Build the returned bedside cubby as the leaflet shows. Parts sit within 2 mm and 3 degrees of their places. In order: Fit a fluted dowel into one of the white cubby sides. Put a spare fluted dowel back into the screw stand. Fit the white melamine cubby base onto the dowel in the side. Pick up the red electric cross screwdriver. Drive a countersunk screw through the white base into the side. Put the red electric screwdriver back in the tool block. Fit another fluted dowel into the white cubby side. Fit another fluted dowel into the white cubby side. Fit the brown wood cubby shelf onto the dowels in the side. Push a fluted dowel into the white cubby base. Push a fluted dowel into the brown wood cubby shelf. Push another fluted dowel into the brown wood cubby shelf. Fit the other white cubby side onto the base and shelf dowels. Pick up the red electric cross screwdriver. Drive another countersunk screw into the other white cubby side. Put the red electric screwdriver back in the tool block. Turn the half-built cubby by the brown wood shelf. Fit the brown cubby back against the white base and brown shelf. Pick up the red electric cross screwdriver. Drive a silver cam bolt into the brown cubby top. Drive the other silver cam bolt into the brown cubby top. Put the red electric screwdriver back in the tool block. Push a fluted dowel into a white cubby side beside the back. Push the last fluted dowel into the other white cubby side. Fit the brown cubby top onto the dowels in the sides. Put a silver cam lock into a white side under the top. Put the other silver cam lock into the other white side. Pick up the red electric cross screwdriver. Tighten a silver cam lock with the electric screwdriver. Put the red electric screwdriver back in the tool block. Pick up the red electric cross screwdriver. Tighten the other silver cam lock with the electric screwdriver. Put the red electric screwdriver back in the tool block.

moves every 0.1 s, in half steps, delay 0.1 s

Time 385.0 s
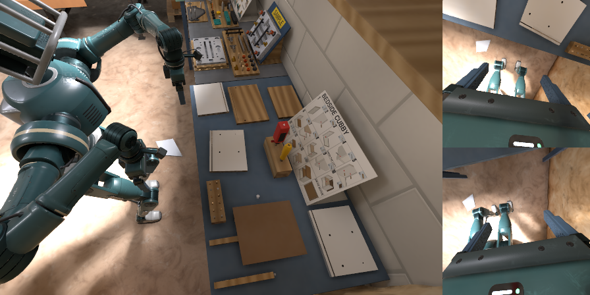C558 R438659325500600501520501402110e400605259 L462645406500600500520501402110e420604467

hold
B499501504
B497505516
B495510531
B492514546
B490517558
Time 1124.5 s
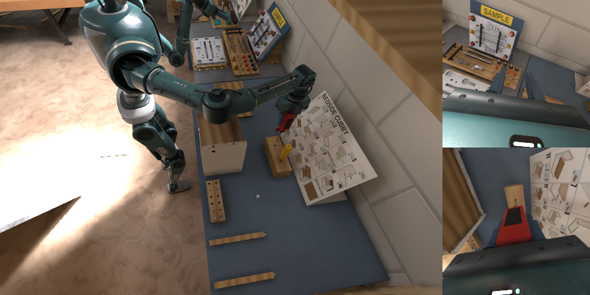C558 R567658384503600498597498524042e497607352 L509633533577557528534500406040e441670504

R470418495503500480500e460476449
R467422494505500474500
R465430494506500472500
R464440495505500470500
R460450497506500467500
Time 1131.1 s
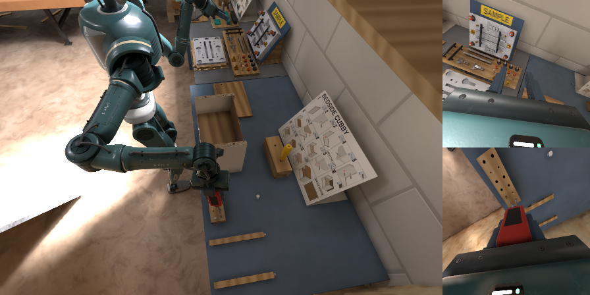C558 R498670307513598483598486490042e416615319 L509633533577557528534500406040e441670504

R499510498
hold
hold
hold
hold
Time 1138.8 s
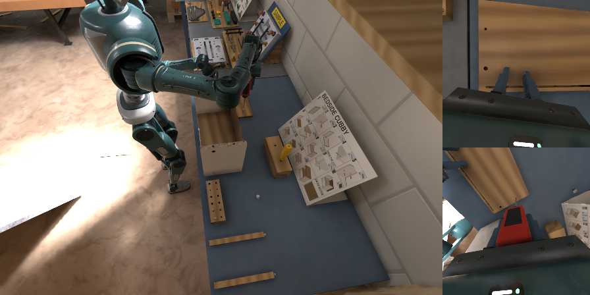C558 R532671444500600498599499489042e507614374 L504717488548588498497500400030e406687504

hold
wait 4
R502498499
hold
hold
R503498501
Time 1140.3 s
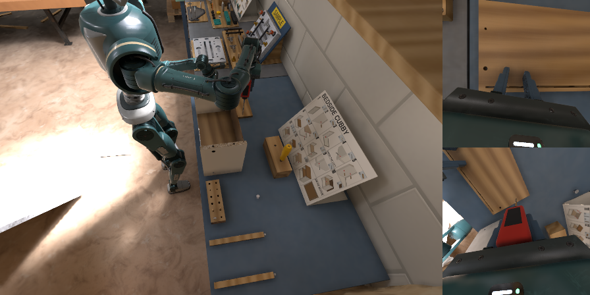C558 R532673443500600498599499488042e507615374 L504717488548588498497500400030e406687504

hold
hold
hold
R502506499
hold
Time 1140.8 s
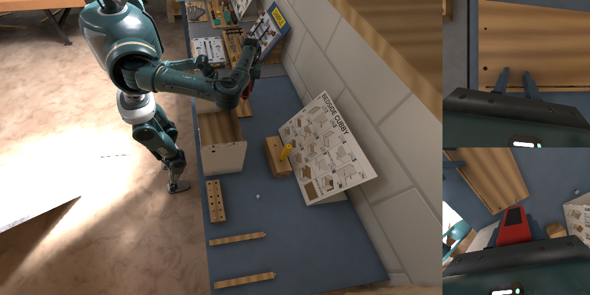C558 R532673444501600498599499489042e507615374 L504717488548588498497500400030e406687504

R501508497
R501510497
R502514499
R500516500
hold
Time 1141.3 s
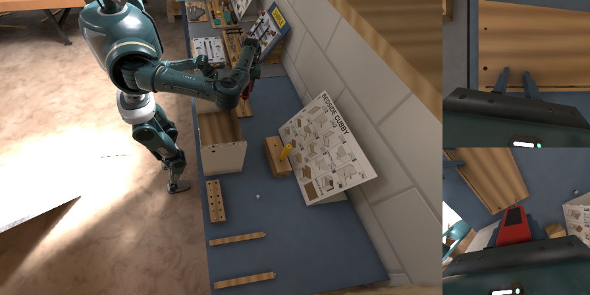C558 R532674444501600497599499489042e507615374 L504717488548588498497500400030e406687504

R500518500
R502518499
hold
hold
R500518500
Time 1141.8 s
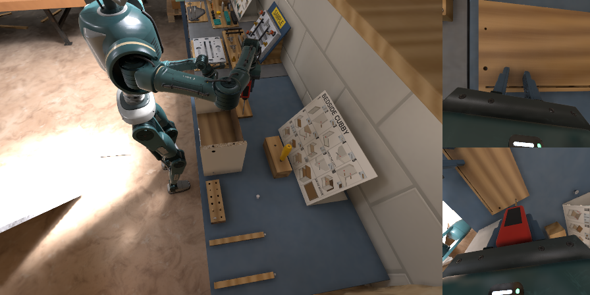C558 R532674444501600497599499489042e507615374 L504717488548588498497500400030e406687504

hold
hold
hold
R502518499
hold
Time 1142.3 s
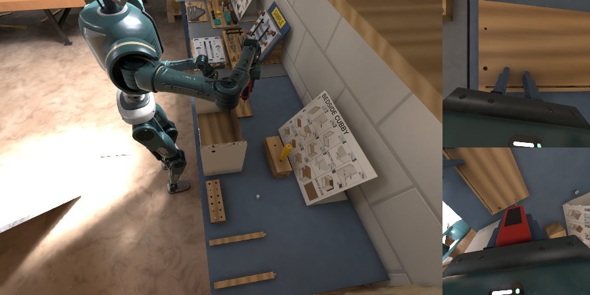C558 R532674444501600497599499489042e507615374 L504717488548588498497500400030e406687504

hold
R500518500
hold
R500518500
hold
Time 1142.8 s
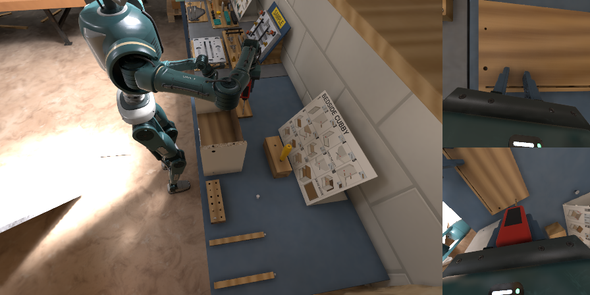C558 R532674444501600497599499489042e507616374 L504717488548588498497500400030e406687504

hold
R502518499
hold
R500520500
hold
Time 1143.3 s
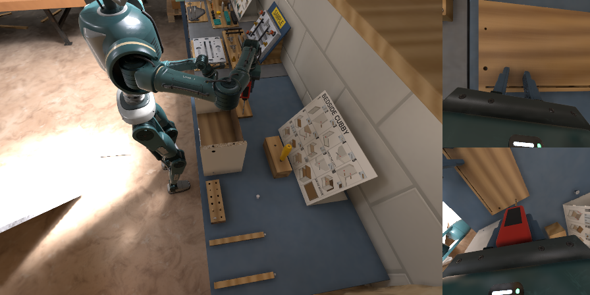C558 R532675444501600497599499489042e507616374 L504717488548588498497500400030e406687504

hold
hold
R502520499
hold
hold
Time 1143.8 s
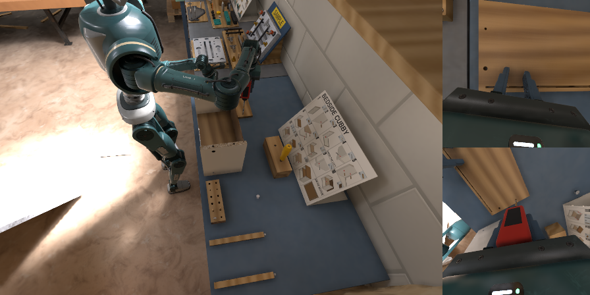C558 R532675444501600497599499489042e507616374 L504717488548588498497500400030e406687504

R500520500
hold
R500520500
hold
R500522500
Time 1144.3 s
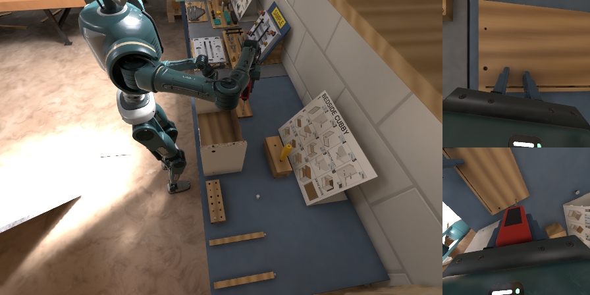C558 R532675444501600497599499489042e507616374 L504717488548588498497500400030e406687504

hold
hold
hold
hold
R502522499
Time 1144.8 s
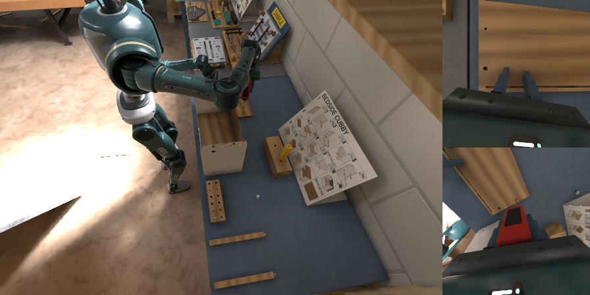C558 R532675444501600497599499490042e507616375 L504717488548588498497500400030e406687504

hold
hold
R500524500
hold
hold
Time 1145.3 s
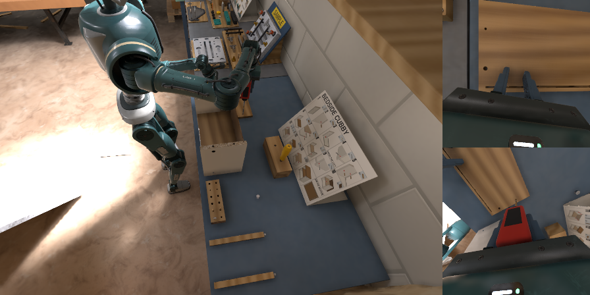C558 R532675444501600497599499490042e507616375 L504717488548588498497500400030e406687504

hold
R502524499
hold
hold
R500526500
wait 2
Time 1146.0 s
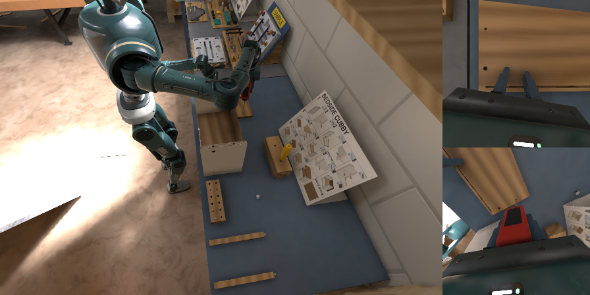C558 R532675444501600497600499490042e507616375 L504717488548588498497500400030e406687504

hold
hold
R502524499
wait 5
R500526500
hold
hold
R502520499
R502512499
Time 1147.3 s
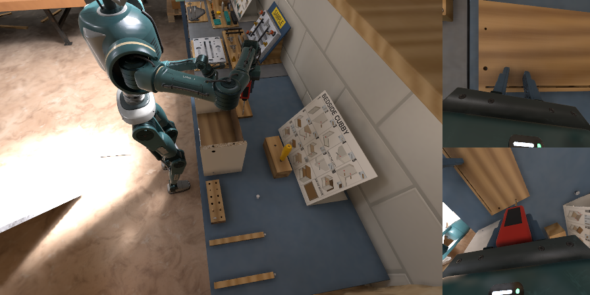C558 R532675444501600497599499490042e507616375 L504717488548588498497500400030e406687504

R502494499e498492494 L500502500
R500470500e500480494 L500486500e504492500
R500450500e500474496 L500454500
R498444501e500474496 L497432499
R500460500 L500440500
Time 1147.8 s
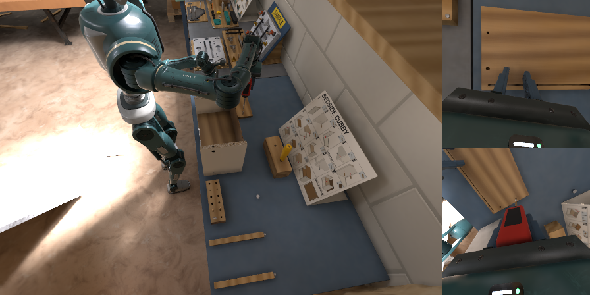C558 R532667444500600498599499488042e507611374 L503708488547588498497500400030e409686504

R500482500 L500464500
L502482499
hold
hold
hold
hold
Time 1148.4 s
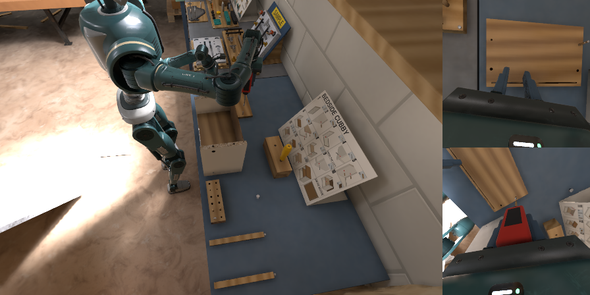C558 R532665444500600498599499488042e507610374 L504703488547588498497500400030e411685504

hold
R498498501 L500502500
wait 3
R500498496
R502494488
R506486472
R510478455
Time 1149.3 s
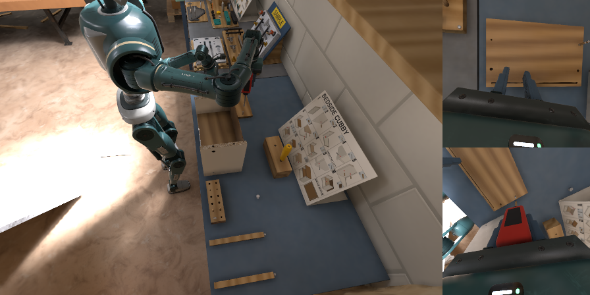C558 R533663439500600498599499489042e506610371 L504703488547588498497500400030e411685504

R515470434
R517466418
R519464406
R521464401
R519470398501500502500
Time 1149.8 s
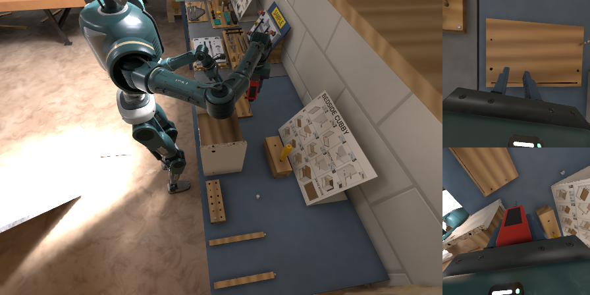C558 R538655418501600498599499489042e499608355 L504703488547588498497500400030e411685504

R516480395e459494439
R514490393e455496440
R511496392e455498447
R512498390e451500448
R513496392
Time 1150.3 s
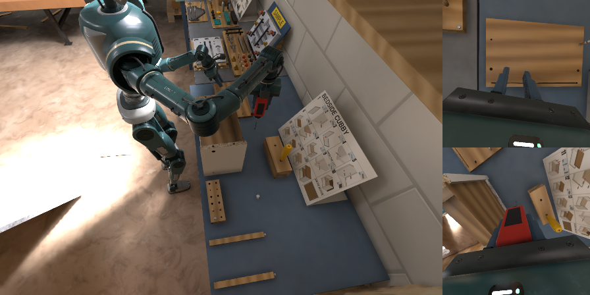C558 R542652389500600498599500489042e487607339 L504704488547588498497500400030e411685504

R513498392
R510500390
R510498390
R511496392
R511498392
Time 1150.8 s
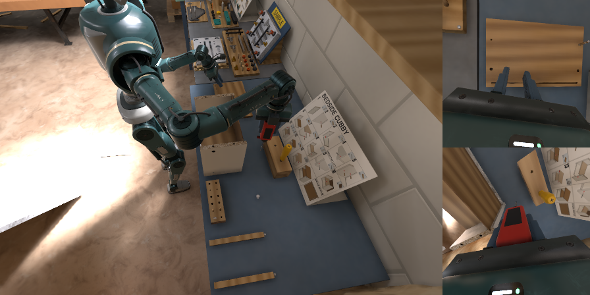C558 R546652359500600498599500489042e477608331 L504703488547588498497500400030e411685504

R508500391
R499500395501500502500
R489500397501500504500
R471502406504500505500
R453502413505500507500
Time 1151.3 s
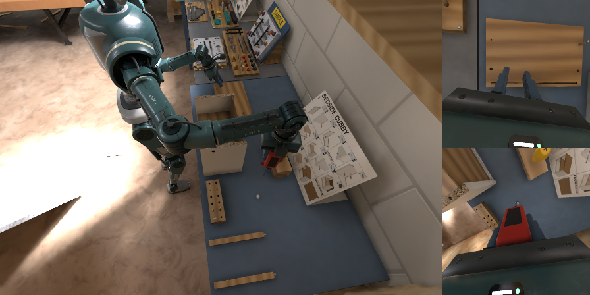C558 R543653329497600501599503489042e471609327 L504703488547588498497500400030e411685504

R437504417506500509500
R428506421509500512500
R424508423510500513500
R421506421510500513500
R422506423509500512500
